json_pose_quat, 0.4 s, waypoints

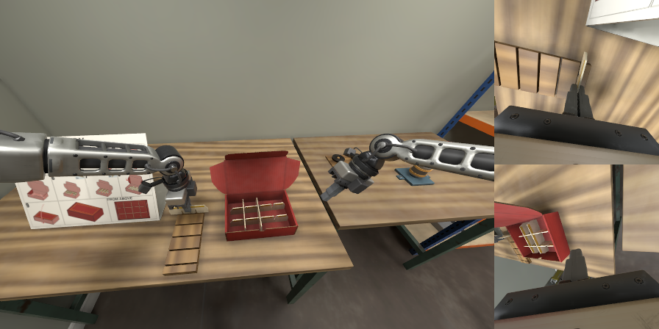R 414 -295 111, 1 47 -88, -2 -88 -47, 0. L 460 153 58, -1 0 -100, 100 -3 -1, 1. Base. Head -6 42. Camera 123 -9 536, 74 -8 -67, -11 -99 0
{"right": {"position": [0.414, -0.295, 0.111], "rotation": [0.241, -0.970, 0.010, -0.002], "gripper": 0.000}, "left": {"position": [0.460, 0.153, 0.058], "rotation": [0.003, -0.719, -0.696, 0.001], "gripper": 0.001}, "base": [0.000, 0.000, 0.000], "head": [-0.113, 0.732]}

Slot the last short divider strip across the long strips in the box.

{"left": {"position": [0.454, 0.142, 0.106], "rotation": [0.003, -0.741, -0.672, 0.000], "gripper": 0.000}, "head": [-0.112, 0.731]}
